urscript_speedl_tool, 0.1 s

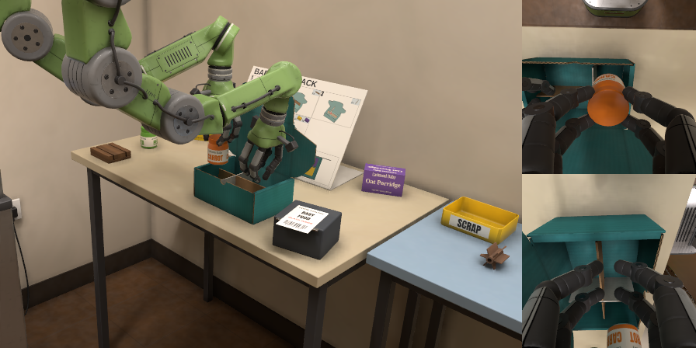R 18 522 1303, -18 97 17, -69 0 -73, 11, tips 18 -14 146, 18 14 146, -18 14 147, -18 -13 146. L -84 455 1371, 0 100 0, -73 0 69, 30, tips 19 22 146, 18 -24 146, -18 -24 146, -18 22 147. Base. Camera 1427, 2 37 93, 100 -5 0

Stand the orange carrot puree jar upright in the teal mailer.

speedl(in_tool([0.000, 0.000, 0.000, 0.00, 0.00, 0.00]), a=5) # right
rq_move(233) # right
set_thumb([0.000, 0.000, 0.000]) # right
set_index([0.000, 0.000, 0.000]) # right
set_middle([0.000, 0.000, 0.000]) # right
set_ring([0.000, 0.000, 0.000]) # right
speedl(in_tool([0.002, 0.012, 0.092, 0.00, 0.00, 0.00]), a=5) # left
rq_move(224) # left
set_thumb([0.000, 0.000, 0.000]) # left
set_index([0.000, 0.000, 0.000]) # left
set_middle([0.000, 0.000, 0.000]) # left
set_ring([0.000, 0.000, 0.000]) # left
set_base([0.000, 0.000, 0.00])
